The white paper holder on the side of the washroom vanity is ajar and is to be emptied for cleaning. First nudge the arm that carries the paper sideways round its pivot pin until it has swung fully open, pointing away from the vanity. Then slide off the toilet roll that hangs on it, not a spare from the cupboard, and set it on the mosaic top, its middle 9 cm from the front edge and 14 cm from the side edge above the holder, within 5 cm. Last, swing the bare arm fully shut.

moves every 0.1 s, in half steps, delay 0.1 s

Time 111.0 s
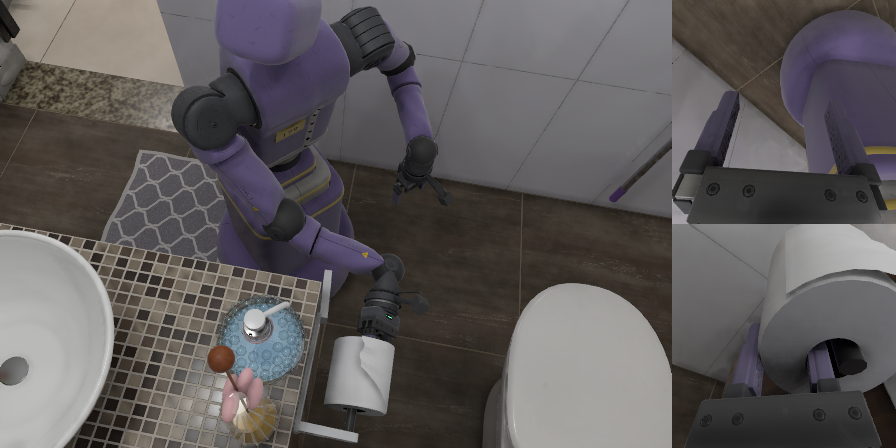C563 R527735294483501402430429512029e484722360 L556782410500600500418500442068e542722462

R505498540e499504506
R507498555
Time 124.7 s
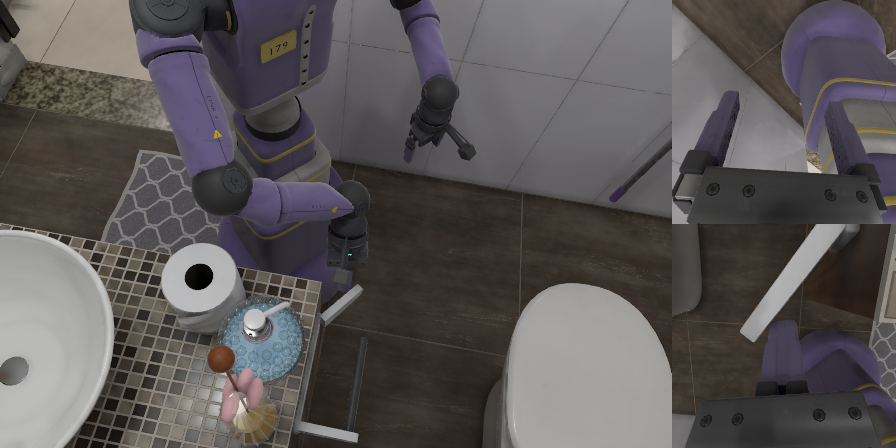C563 R515727327499587451400500501000e467657340 L556736410500600500418500442068e542676463

R532498446e534494512
R521496449
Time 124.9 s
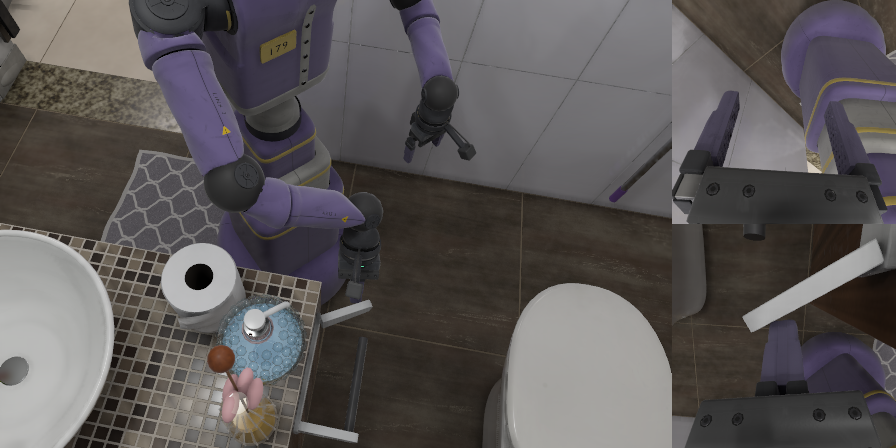C563 R520727319499587451400499501000e473656342 L556736410500600500418500442068e542676463

R510496457
R503498470
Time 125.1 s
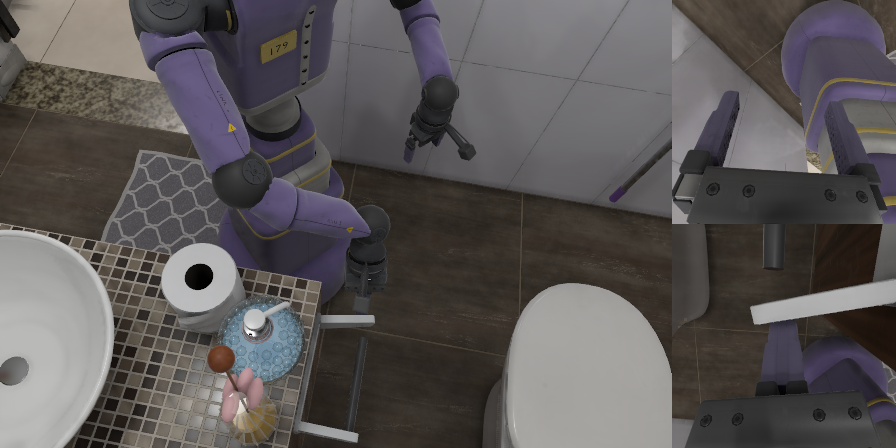C563 R522727316499587451400500501000e474656342 L556736410500600500418500442068e542676463

R500498482
hold
